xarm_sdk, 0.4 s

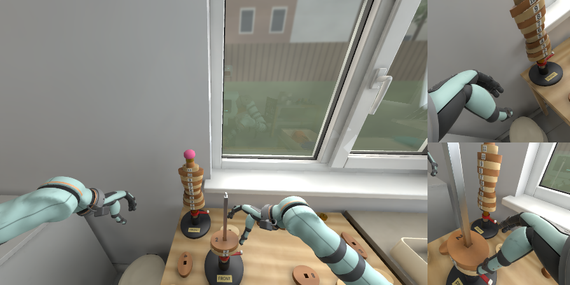R 467 -47 173, -20 56 -81, 94 35 1, 77, tips 12 -5 104, 18 83 105, 4 84 105. L 461 300 224, 0 -21 -98, -100 -1 0, 34, tips 13 -16 104, 18 -63 105, 4 -63 105. Base. Head 3 18. Camera 162 6 629, 90 5 -43, 5 -100 -1
right.set_servo_cartesian([467.0, -47.4, 172.8, 179.5, -36.4, 110.6])
right.set_gripper_position(807)
right.move_thumb(12.4, -5.4, 104.4)
right.move_index(17.6, 83.4, 105.2)
right.move_middle(3.5, 84.0, 104.9)
left.set_servo_cartesian([460.8, 299.9, 224.0, 179.8, -12.0, -89.5])
left.set_gripper_position(355)
left.move_thumb(12.7, -16.3, 104.5)
left.move_index(17.8, -62.6, 105.2)
left.move_middle(3.7, -62.6, 105.3)
base.move(0.0, 0.0, 0.0)
head.move(3.0, 17.7)

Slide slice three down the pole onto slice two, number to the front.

right.set_servo_cartesian([525.5, -57.8, 97.7, 179.8, -32.7, 108.9])
right.move_thumb(12.3, -5.6, 104.3)
right.move_index(17.7, 83.9, 105.1)
right.move_middle(3.5, 84.2, 104.9)
left.set_servo_cartesian([461.0, 299.7, 224.0, 179.8, -11.9, -89.5])
left.set_gripper_position(358)
left.move_thumb(12.8, -16.1, 104.5)
left.move_index(17.8, -61.9, 105.2)
base.move(0.0, 0.2, 0.0)
head.move(3.0, 17.6)
